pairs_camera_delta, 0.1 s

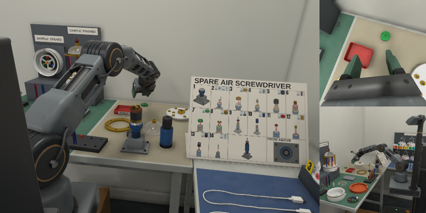R -97 -68 1101, -29 44 85, 92 -10 37, 62. Base. Camera 447, 5 -93 -36

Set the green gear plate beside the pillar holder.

position x=+6 y=-1 z=+47 rotation rx=+8.5 ry=+16.0 rz=+8.4 | base forward=+0 left=+0 turn_left=+0.0
